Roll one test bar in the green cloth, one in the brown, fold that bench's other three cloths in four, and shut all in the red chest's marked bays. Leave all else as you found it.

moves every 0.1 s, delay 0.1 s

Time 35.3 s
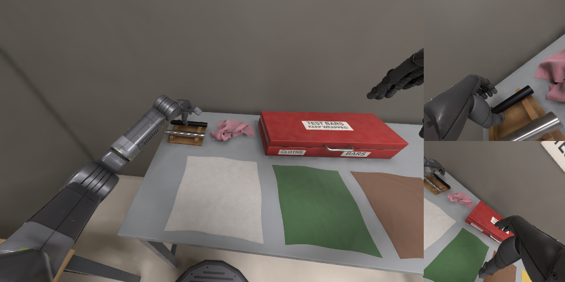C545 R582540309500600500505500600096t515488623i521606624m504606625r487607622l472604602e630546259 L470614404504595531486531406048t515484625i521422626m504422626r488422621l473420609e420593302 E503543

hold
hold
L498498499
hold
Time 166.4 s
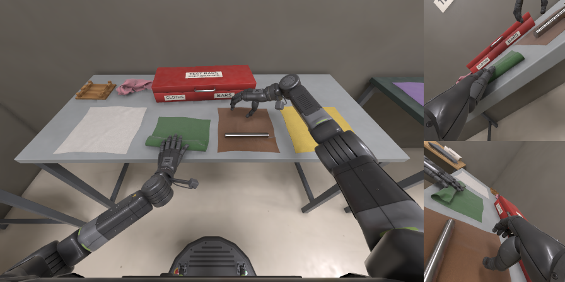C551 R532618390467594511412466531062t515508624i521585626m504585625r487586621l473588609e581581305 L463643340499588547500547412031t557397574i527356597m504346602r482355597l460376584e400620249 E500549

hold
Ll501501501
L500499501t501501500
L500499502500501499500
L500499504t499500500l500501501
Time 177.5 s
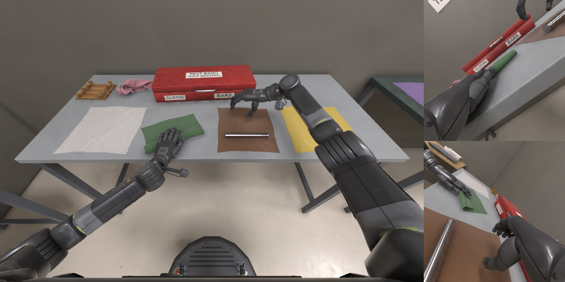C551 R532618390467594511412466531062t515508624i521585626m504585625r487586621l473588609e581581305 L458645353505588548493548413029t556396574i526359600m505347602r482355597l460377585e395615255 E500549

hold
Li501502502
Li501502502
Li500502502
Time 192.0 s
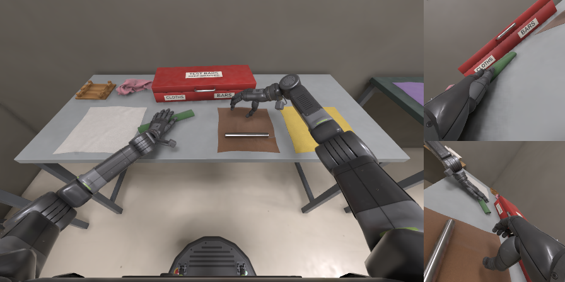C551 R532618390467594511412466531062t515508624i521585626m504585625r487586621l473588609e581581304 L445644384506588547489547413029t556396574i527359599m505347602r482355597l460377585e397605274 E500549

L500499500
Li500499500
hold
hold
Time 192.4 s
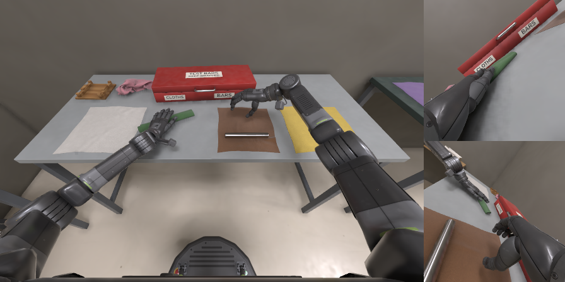C551 R532618390467594511412466531062t515508624i521585626m504585625r487586621l473588609e581581304 L445644385506588547489547413030t556396574i527357597m505347602r482355597l460377585e397605274 E500549

L500497499i500501501
L499493499i500501500
L500488499i500501500
L502484498
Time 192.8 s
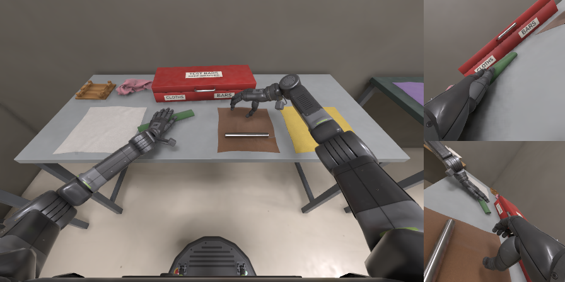C551 R532618390467594511412466531062t515508624i521585626m504585625r487586621l473588609e581581304 L444643385505588547489547412030t555396574i527357597m505347602r482355597l460377585e396604274 E500549

L506480494500501500500
L512477488
L521474480499502500500e494493501
L529472474499503500500e495494502
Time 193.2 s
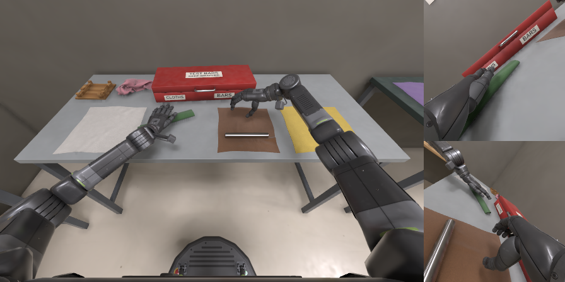C551 R532618390467594511412466531062t515508624i521585626m504585625r487586621l473588609e581581304 L447635382506588547489547413030t555396574i527357597m505347602r482355597l460377585e394602275 E500549

L532473471499503500500
L532478471498503500500
L533481470498503500500
L534485470499503500500
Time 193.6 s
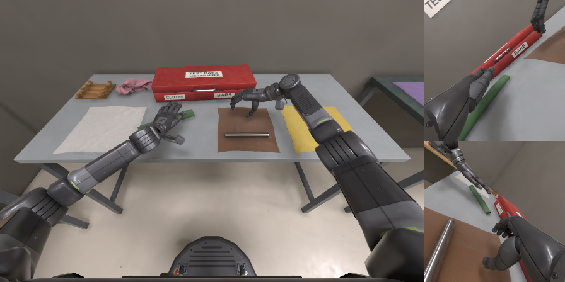C551 R532617390467594511412466531062t515508624i521585626m504585625r487586621l473588609e581581304 L460624370508589545485546412030t555396574i527357597m505347602r482355597l460377585e393601275 E500549

L535488468499503500500
L536488467498503501500e515507507
L534489469498503501500e516506508
L531491472499503500500e517507508
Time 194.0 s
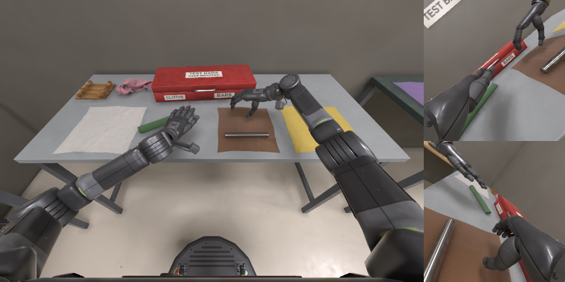C551 R532617390467594511412466531062t515508624i521585626m504585625r487586621l473588609e581581304 L476619357509590543481544412030t555396574i527357597m505347602r482355597l460377585e398604277 E500549

L523494478499502500500e514506506
L515495485
L507497493
hold
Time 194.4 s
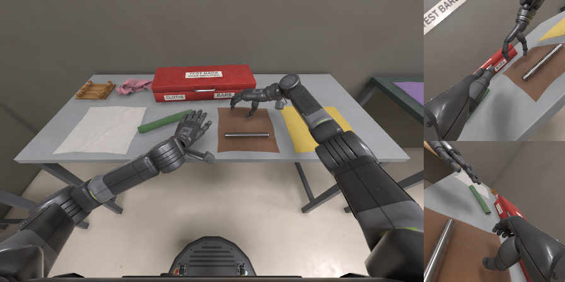C551 R532617390467594511412465531062t515508624i521585626m504585625r487586621l473588609e581581304 L486616347510590541479543412030t555396574i527357597m505347602r482355597l460377585e404607279 E500549

L500499499
hold
hold
Lt511508504i499504505m500502502r500500501
Lt523532520i497512513m499512510r501506506l501501502
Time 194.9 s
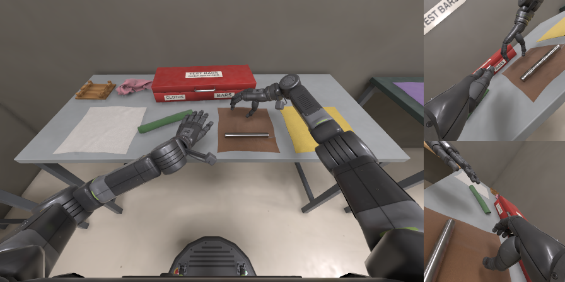C551 R532617390467594511412466531062t515508624i521585626m504585625r487586621l473588609e581581304 L487616347510591541479542412030t556397575i527357597m505347602r482355597l460377585e405607279 E500549

Lt514562538i495527522m499527518r503515514l503503505
Lt479584544i496527519m499536517r504527519l507509510
Lt441584529m500529512r504525515l509515514
Lt447554511i499513506m500519505r502517509l507511510
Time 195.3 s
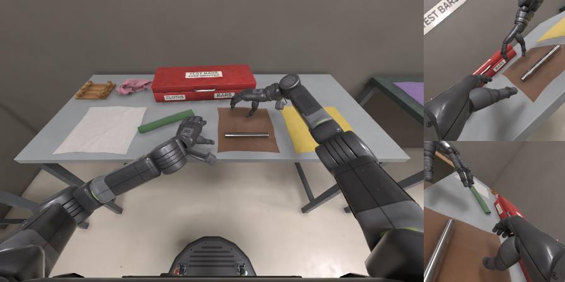C551 R532617390467594511412466531062t515508624i521585626m504585625r487586621l473588609e581581304 L487616347510591541479542412074t561471620i522385620m504380622r486377615l466383593e405607279 E500549

Lt468528499r501512504l504506505
Ll502505503
Lt496504499
R501499498t500497500i500503500m500503500r500502500l500502500
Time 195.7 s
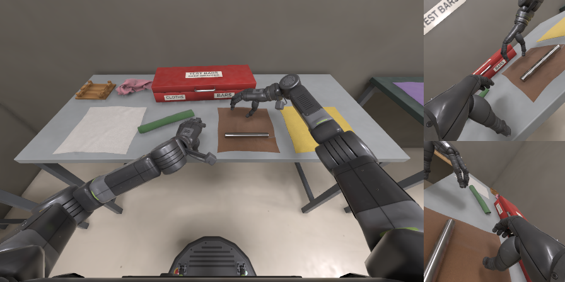C551 R532617390467594511412466531062t515508624i521585626m504585625r487586621l473588609e581581304 L487616347510591541479542412096t517512623i521394624m504393625r487393621l471395602e405607279 E500549

R503499495500502500500 L502499499
R506498491501504500500t500497500i500503500m500503500r500503500l500502500 L504499498
R511498485501506501500t500497500i500503500m500503500r500504500l500502499 L507499496
R516498479500509501500t500496500i500503500m500503500l500502499 L509499495
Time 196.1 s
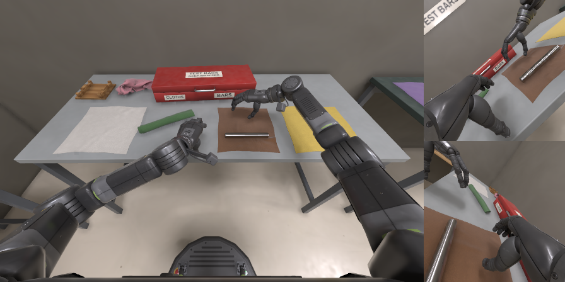C551 R534617388468594513413465535069t515505624i521589626m504589625r487589621l472591609e585584302 L488616347510591541479542412096t515512623i521394624m504393625r487393621l472396602e406607280 E500549

R519498474500511501500t500495500i500504500m500504500r500504500l500504498 L512499494
R521498470501512502500t500497500e543509463 L513499494501499500500
R523498467501514502500t500496500i500504500m500505500r500504500l499507497 L514499493
R525498464501516502500i500503500r500503500 L516499493501499500500
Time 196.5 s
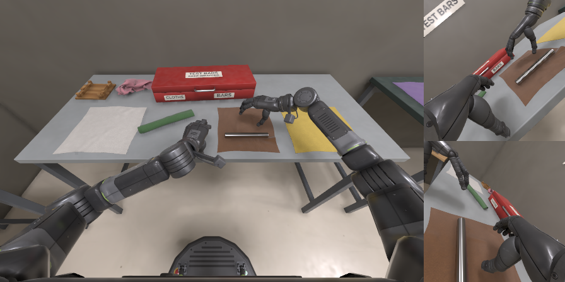C551 R542617377469593520421463549078t515501624i521593626m504593625r487594621l473591608e602589288 L493616345510590542479543412096t515512623i521394624m504393625r487393621l472396602e410609281 E500549

R524498463502516503500t500495500i500505500m500505500r500505500l499507497 L516499493
R523498464502516503500i500503500m500503500 L516499493501499500500
R521498465502516502500t500495500i500505500m500505500r500505500l499507497 L516499494
R519498466502516502500i500503500m500503500 L515499495501499500500
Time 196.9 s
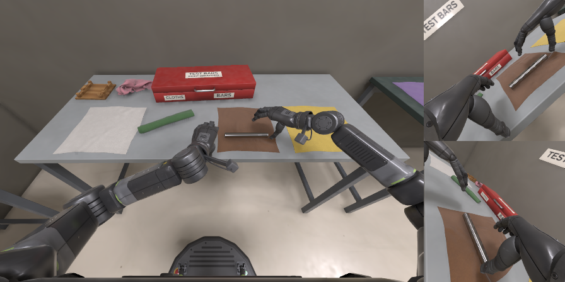C551 R554617362472591530437459566089t515495624i521598626m504598625r487599621l473596606e620587268 L500616342509590543480544412096t515512623i521394624m504393625r487393621l472396602e417612282 E500549

R516498468502516502500t500496499i500504499m500505500r500505500l500506497 L513499495e513502504
R513498471502516502500 L512499495502500499500e512501503
R508499476502514502500t501496499i500504499m500505500r500505500l500503498 L511499497502500499500
R503502482503513502500r500503500 L510503498502500499500
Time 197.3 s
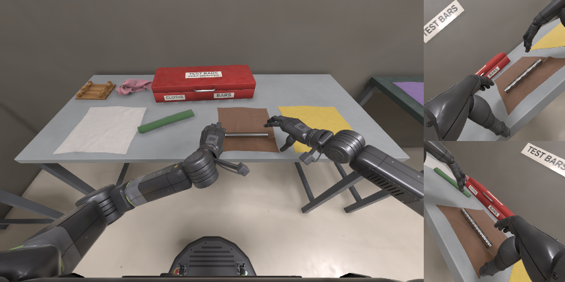C550 R561616349478589539456455577096t515491624i521603625m504604625r487604621l472603603e629582251 L506616341510589545481546413096t515512623i521394624m504393625r487393621l472396602e423613284 E500549

R500511486504513502500 L508511499503500499500
R499521489505512502500 L507521500504500499500
R498532490506512501500 L506532501506500499500e499510486
R498536491506512501500 L505536500507500498500e498510485
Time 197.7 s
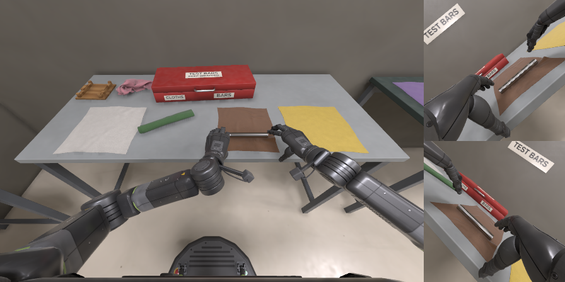C550 R561622343483585549472448581096t515488623i521606624m504606625r487607621l473601604e625593240 L510623341511586550482551416096t515512623i521394624m504393625r487393621l472396602e426616281 E500549

R499532493505509501500 L503531500506500499500
R499523495503506500500 L502522500504500499500
R499511498 L501511500
R499502500501501500500
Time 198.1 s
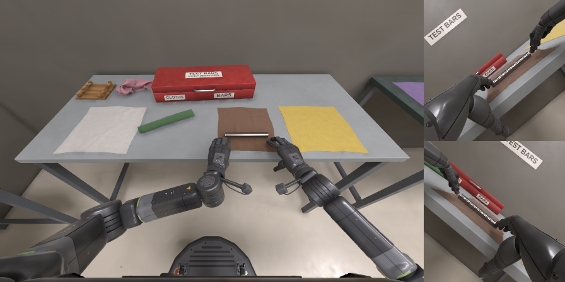C550 R561635341488582556483443580096t515488623i521606624m504606625r487607621l473601604e612610228 L512635341512582556483557420096t515512623i521394624m504393625r487393621l472396602e425620276 E500549

R499500501
hold
hold
hold
R497499501 L498500501
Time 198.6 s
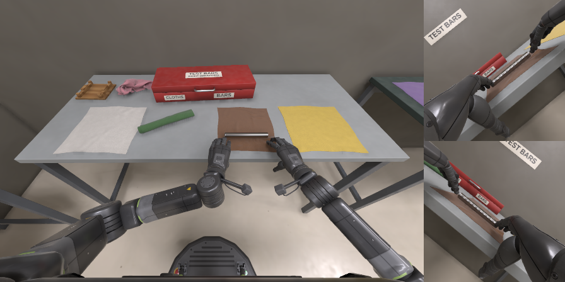C550 R561635341488582557483442580096t515488623i521606624m504606625r487607621l473601604e610612226 L512635341512582556483557420096t515512623i521394624m504393625r487393621l472396602e425620275 E500549

L497500502
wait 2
R499499500
hold
L500500500
R499502500 L500502500
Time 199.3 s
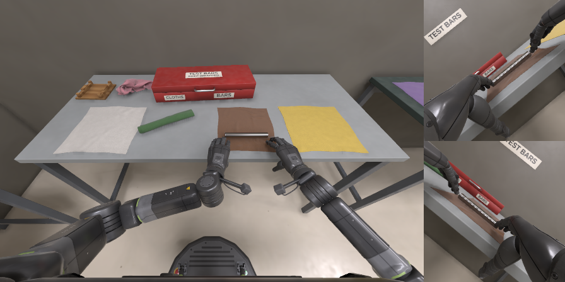C550 R561635341488582557483442580096t515488623i521606624m504606625r487607621l473601604e610612227 L512635341512582556483557420096t515512623i521394624m504393625r487393621l472396602e425620275 E500549

R499506500 L500505500
R500509499 L500509500
R500511499499500500500 L500512500
R500510499 L500511500
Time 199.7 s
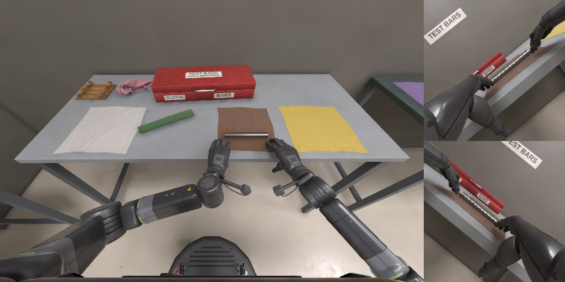C550 R561637341488582556483442580096t515488623i521606624m504606625r487607621l473601604e609613226 L512637341512582556483557420096t515512623i521394624m504393625r487393621l472396602e425620274 E500549

R500507500 L500507500
R500504500 L500505500m500501500
hold
R500503500m500497501 L499503500m501503501
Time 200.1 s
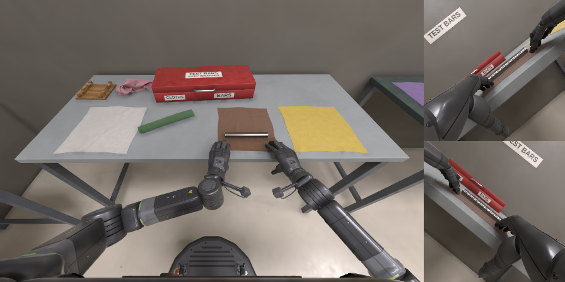C550 R561640341488582556483442580096t515488623i521607624m504608625r487607621l473601604e608614226 L512640342512582557483558420096t515512623i521393623m504391625r487393621l472396602e426621274 E500549

R500503499 L499503499499500500500i500502501m501504501
R499502497m500496501 L499502496i500503501m501505501
R499502494i500497501 L499502494e499500500
R499502492m500495501 L499502492m500506501e498500499
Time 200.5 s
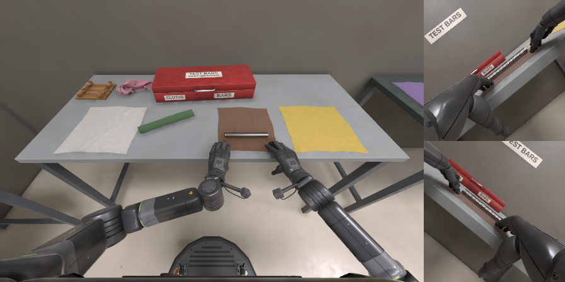C550 R561640340488581557483442580096t516488623i521608623m504609625r487607621l473601604e608614224 L512640341512581557483558420096t515512623i521392623m504391625r487393621l472396602e426622273 E500549

R499502491i500496501m500494501 L499502491i500504501m500507501e499501497
R500502489 L499502489e499502495
R500502488i500496502m500493502 L498502488
R499502488 L498502488i499505502m500507502
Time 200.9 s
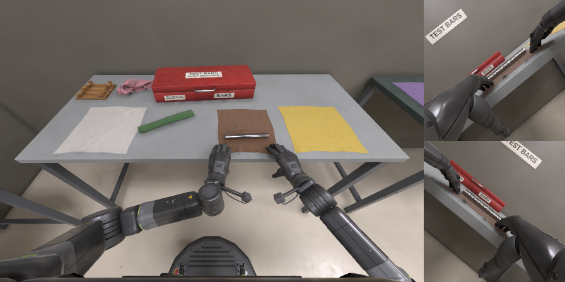C550 R561640336488581557483442580096t516488623i521607624m504609625r487607621l473601604e608613220 L513640337512581557483558420096t515512623i521394623m504392624r487393621l472396602e425622272 E500549

R499502488 L499503488i499506502
R499502488i500496501m500492501 L499503488i499508502m500507502
R499502489 L499503488i500509502
R500502490i500496501m500492501 L499503489i500509502m500507501
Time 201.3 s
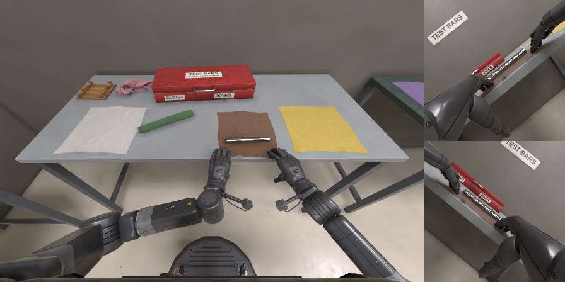C550 R561640331488581557483442580096t516488623i521606624m504608625r487607621l473601604e607612215 L513640332512581557483559421096t515512623i520395624m504393625r487393621l472396602e425623269 E500549

R500503490 L499504490i500509502
R499503491 L498504491i500510503
R499503493 L498504492i500511503
R500503495 L499504495i500512503
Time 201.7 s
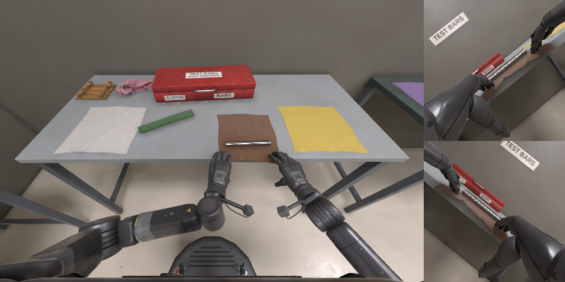C550 R561640327488581557483442579096t516488623i521605624m504607625r487607621l473601604e607611211 L513640328512581558483559421096t515512623i521397625m504395626r487393621l472396602e424624267 E500549

R500503497i500495501 L499505497m500504501
Ri499494502m501493501 L499505498
Ri499493502 Lm500503500
Ri499492502 Lm500503500
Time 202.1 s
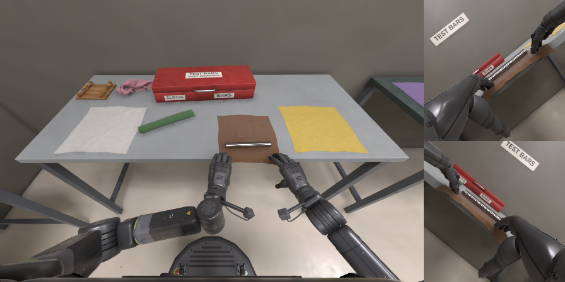C550 R561640326488581557483442579096t516488623i521605624m504607625r487607621l473601604e607611210 L513640327512581558484559421096t515512623i521397625m504395626r487393621l472396602e424625266 E500549

Ri499491502 Lm500502500
Ri499490502
Ri499490503 Lm500501500
Ri500489503
R500504499i500488503 Lm500501500
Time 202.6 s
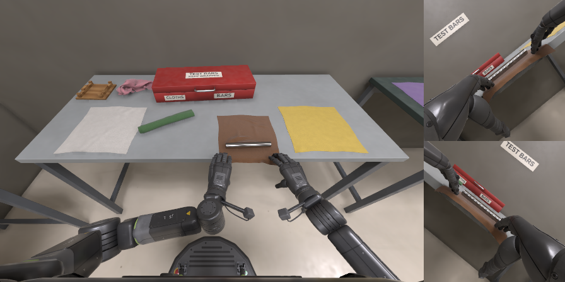C550 R561640326487581557483441579096t516488623i521603625m504605625r487607621l473602604e607611210 L513640326513581558484559421096t515512623i521397625m504395625r487393621l472396602e424625266 E500549

Rm500496501 Lm500500501
Rm499497500
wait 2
Rm500498501 Lm500500499
Rm500499501
hold
Rm500499500
Rm500499500 Lm500499500
R499502500 L499503500e500498503
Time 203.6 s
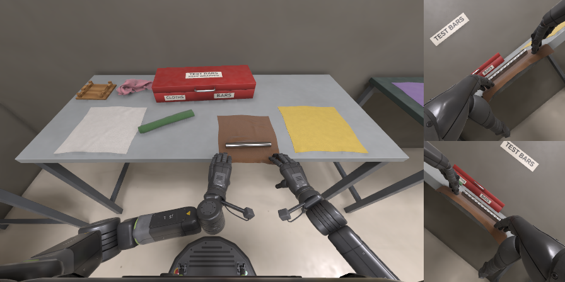C550 R561640326487581557483441579096t516488623i521602625m504605626r487607621l473602604e607611209 L513640327513581558484559421096t515512623i521397625m504394625r487393621l472396602e424625266 E500549

R499497500m500499500 L499498500e500498504
R499494502500500500500t500501500i499489502r500499500 L499494501500500500500t500499500i501512502m500501500r500501500l500500501e500499503
R499493506505500501500i499495501m500501500 L499493504505500499500i500510502
R498493509510500502500i500508499m500500499r500498500l500501499 L499495507510500498500t500499500i500507501m500502500r500502500l500501501
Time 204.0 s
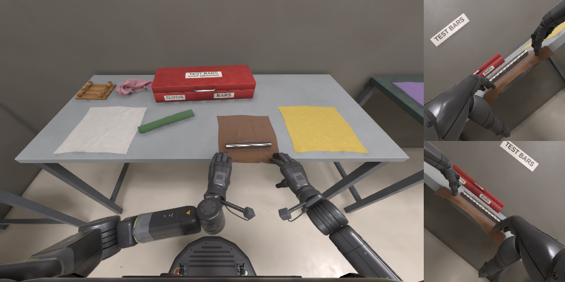C550 R561638326487580558483441579094t516489623i520591628m504604626r487606621l472602603e607610209 L513638326513580558484560422096t515511623i521406627m504394625r487394621l472396602e424624267 E500549

R498496512514500503500i501512498 L499496510514499497500i500495499
R498497513516500503500t499503501i501508498m500498500r500497500l499500500 L500498510516500497500t500497501i500490498m500503500r500503500l500502501
R497499510515500503500 L501500509515500497500i500490498
R498500508513500503500t500504501i500499499m500496500r500496500l499500500 L500500508513500497500t500496501i500497499m500504500r500504500l500502501
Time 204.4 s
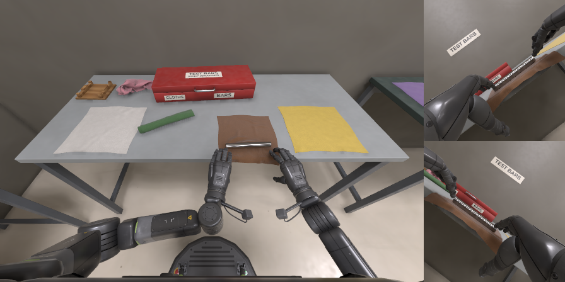C550 R561636331484566573486425564096t515490624i521599626m504603625r487603621l473600605e596617207 L513636331515565574486576436095t516510624i521402626m504397625r487397621l472398603e424625266 E500549

R498501506512500502500t500507501i500503499m500498500 L501500506511500497500t499493501i500502500m500501500l500502501e501498504
R498500506511500502500t500502500i500506498r500499500l500499501 L501500506510500498500t499497500i500501500m500501500l500498499e502498505
R498500507509500502500t500502500i500503499m500497501r500497500 L500500507509500498500t500497500i500501500m500502500r500503500l500501501
R499500507507500502500t500504500i500497499m500495500r500495500l500497501 L499500507508500498500t500487501i500507501m500505500r500507500l501506503
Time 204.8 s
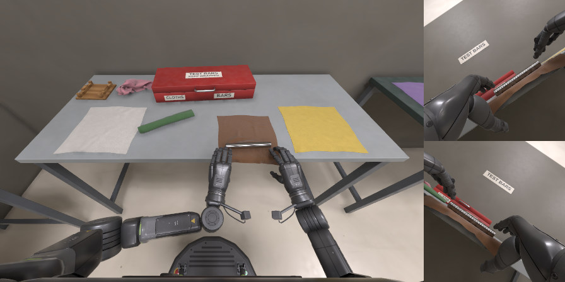C550 R560635334482551584489414550089t515496625i521598626m504601625r487601621l472598606e583624206 L514635334517551584489586450089t515504624i521401626m504399625r487400621l472398603e425624267 E500549

R500500508507500502500i500494499m500495500r500495500l500498501 L499499508507500498500t500496500i500503500m500504500r500505500l501500500
R500499508506500501500t500508500i500494499m500493500r500494500l500495502 L499499508506500499500t500497499i500507499m500508500r500506500l500502501
R500498507504500501500t500504500i500494499m500495500r500494500l500494502 L498499508504500499500t500499499i500502499m500505500r500506500l500505502
R500498505t500506500m500492500r500495500l500492502 L498498506502500499500t500496500i500505500m500508500r500506500l500509504
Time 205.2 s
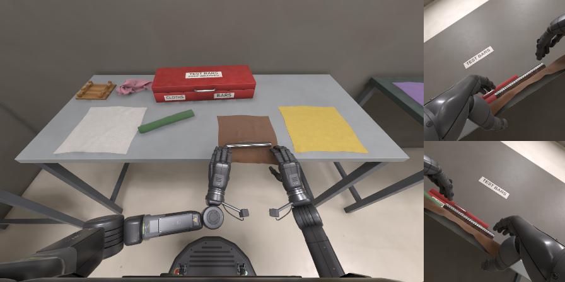C550 R560635337481542588491409541075t515503625i521591626m504593625r487593621l472593608e577627209 L514635337518542589491591459075t515497624i521409625m504407625r487407621l472401605e426624268 E500549

R500498502501500500500i500497500m500495500r500495500 L498498502501500500500t500494500i500506500r500506500l500508503
R500497500t500507500i500495500m500495500r500495500l500494501 L499497499t500495500m500508500r500506501l500509502
R500496498t500503500m500495500r500495500l500496500 L499497498t500496500i500505500m500505500r500506500
R500496497t500506500i500496500m500495500r500495500l500495500 L499497498t500496500i500505500m500505500r500505500l500505500
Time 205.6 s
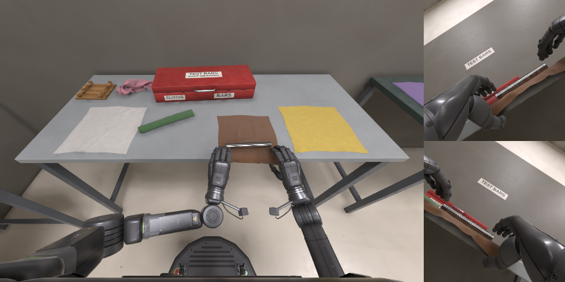C550 R560633337480541589491409540061t515509625i521584625m504585625r487586621l472584609e577627209 L513633337518541589491591460060t515491624i521415625m504416625r488416622l472415609e425624269 E500549

R500497497t500503500i500495500m500495500r500495500l500496500 L499497497t500495500i500505500m500505500r500505500l500504500
R500497498t500506500m500495500r500492500l500495500 L499497497t500492500i500505500m500505500r500505500l500504500
R499496498499500500500t500503500i500495500m500495500r500495500l500495500 L499497497499500500500t500496500i500505500m500505500r500505500l500504500
R499496498498500500500t500507500i500495500m500492500r500495500l500495500 L499497498498500500500t500493500i500505500m500505500r500505500l500504500
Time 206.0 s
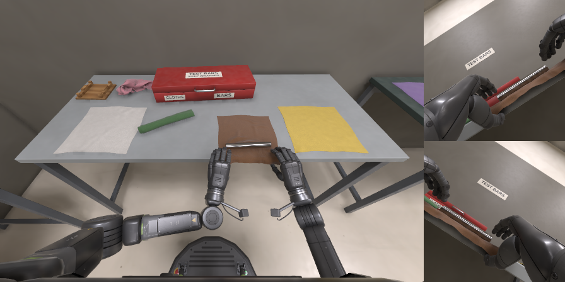C550 R561632336480541589491409540051t515514625i521579626m504580625r487579621l472579609e577627208 L513632336518541589491591460049t515484624i521421625m504421625r488422621l472419609e425624268 E500549

R499497498497500499500t500509500i500495500m500495500r500495500l500495500 L499496498498500500500t500497500i500505500m500505500r500505500l500504500
R499497498497500499500i500492500m500495500r500491500l500495500 L499496498497500500500t500493500i500508500m500508500r500505500l500508500
R500498498i500494500m500495500r500495500l500495500 L499498499497500501500t500497500i500505500m500505500r500505500l500504500
R500498499498500500500t500505500i500494500m500495500r500495500l500496500 L499498500t500496500i500505500m500505500r500505500l500504500
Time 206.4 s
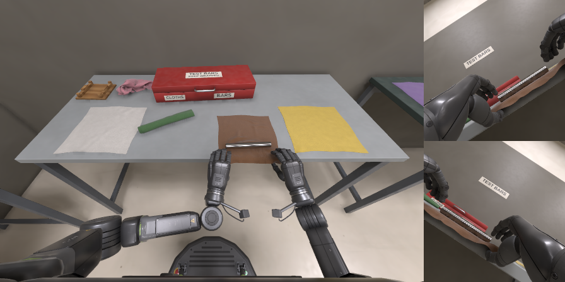C550 R561631335481545587490411544035t515523625i521571626m504572625r487571621l472572609e580626207 L513631335518545588491590456035t515479624i521429625m504429625r488428621l472427609e424624267 E500549

Rt500503500i500498500m500498500r500496500l500497500 Lt500496500i500504500m500504500r500504500l500504500
Rt501512497i500493498m500497499r500494500l500495500 Lt500496500
Rt500502500i500498500m500499500r500499500l501500500 Lt500496500i500502500m500501500r500503500l500504500
Rt500504499i500498500m500499500r500497500l500497500 Lt501489497i500506498m500503499r500506500l501506500
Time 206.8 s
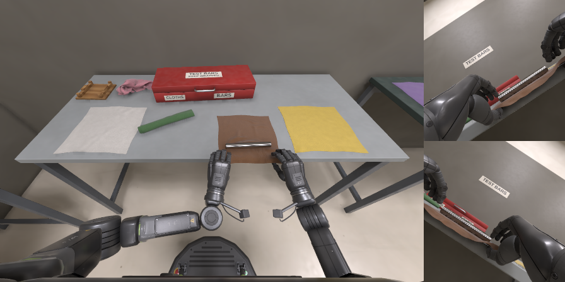C550 R561631335481546587490411545021t516531624i521565625m504568625r487565621l472567609e581625206 L513631334518545587491589456026t515474624i521434625m504433625r488433621l472431609e424624267 E500549

Rt499496501i501502501m500499500r500502500l500502500 Lt500499500i500499500m499500500r500499500l501500500
Li500498500
R500500502i500501500 L500501501i500497501r500497500
hold
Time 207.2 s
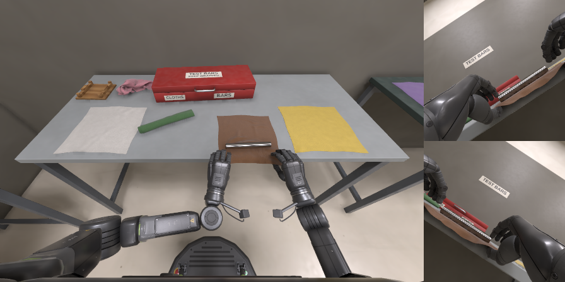C550 R561631335481546587490411545024t515528624i521566626m504567625r487567621l472568609e581625206 L513631335518545587491589456023t515472624i521434625m504434625r488433621l473432609e424624267 E500549

Lm501500500
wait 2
Rt500503500i500497500m500497500r500497500l500497500 L499499500499500500500t500499500i500501500r500503500l500503500
R499499500500500499500t500505499i500498500m500499500r500494500l500495500 L499498500498500500500t500494499i500503500m500501500r500506500l500505500
R499499500499500499500t500502500m500499500r500498500l500498500 L498498501t500498500i500502500m500502500r500501500l500502500
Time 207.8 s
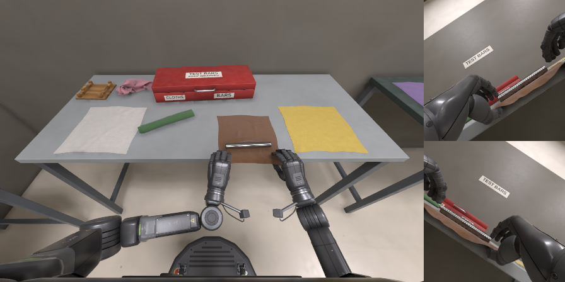C550 R561631335481546587490411545023t515528624i521566625m504566625r487566622l472568609e581625207 L513631334518546587491589455024t515473624i521434625m504434625r488434621l473432609e424624267 E500549

Rt500502500i500498500m500498500r500496500l500496500 L498499501499500500500t500496500i500505500m500505500r500503500l500503500
R499499501t500507498i500496499r500497500 L499499501
Rt500501500i500498500r500498500l500498500 Li500502500m500501500r500505500l500504500
Rt500501500r500498500l501498500 Lt501489497i500506498m500502499r500505500l500505500
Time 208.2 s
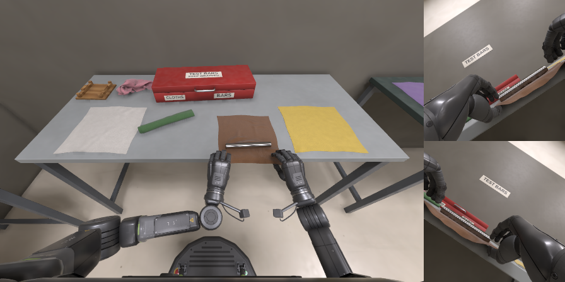C550 R561631335481547586490412546016t515533624i521562625m504564625r487561622l472563609e582625206 L513631334518547586490588454015t515468624i521439625m504438625r488438622l473437609e424624267 E500549

Rt501506498i500497499m500498499r500498500l500498500 Lt500497500i500503500m500504500r500502500l500502500
Rt500502500i500496500m500496500r500498500l500498500 Lt500499500i500502500m500501500r500503500l500503500
Rt500501501 Lt499504502i500499501m500500501r500499500l500499500
R500499501t499499502i500498501m500496501 Lt499500500i500501500m499500500r500502500l500502500
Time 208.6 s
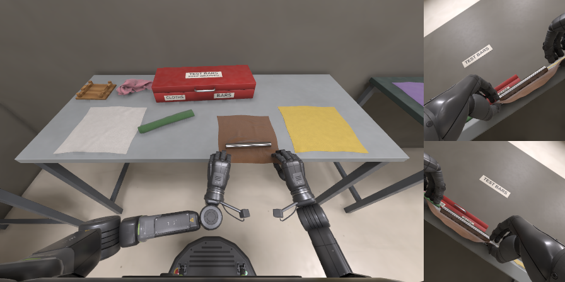C550 R561631335481547586490412546008t516537623i521559625m504561625r487559622l472561609e582625206 L513631334518547586490588454007t516463624i521442625m504441625r488443622l472441610e424624267 E500549

Rt500502500i500498500m500499500r500496500l500496500 Lt501491497i500505498m500503499r500503500l500503500
Rt501512496i500493498m500496499r500495500l500495500 Lt500498500i500501500m500501500r500501500l500501500
Rt500502500i500497500m500497500r500498500l500497500 Lt500494498i500502499m500501499r500502500l500502500
Rt499501501i500497500m500496500r500495500l501494500 L498499501t501489496i499505498m500503499
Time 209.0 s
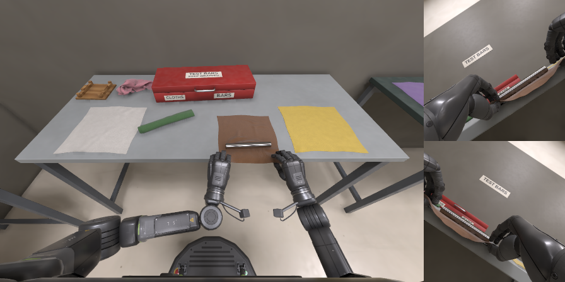C550 R561631335481547586490412546002t516540623i521555625m504558625r487555622l472557609e582625206 L513631334518547586490588454001t516459623i521445624m504442625r488445622l472443610e424624267 E500549

Ri500496501m500496501r500495500 Lt502483493i499509497m500505498r500502500
Rt500503501i500495500m500495500r500495500l500494500
Rt500504500i500494499m500495500r500496500 Lr500501500l500501500
Rt500506499i500494498m500494499 Li500511496r500501500
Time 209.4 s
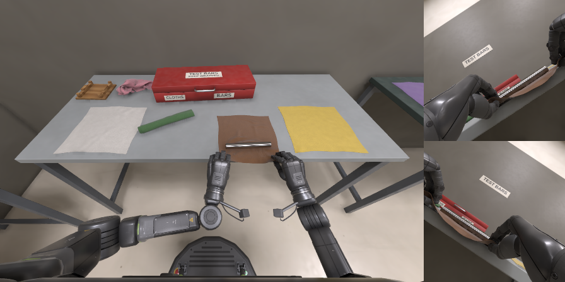C550 R561631335481547586490412546000t515540625i521553626m504552626r487550622l472551610e582625206 L513631334518547586490588454000t515455622i520444625m504445623r488446622l472444610e423624267 E500549

Rt500506499 Lt502487495r500501500l500501500
Rt501511497i499493498m500497498
Rt502519493i498489496m500495497 Lm500502500
Rt503526489i498485494m500493496 Lt502487494r500501500l500501500
Li499512495m500503499
Rm501493496
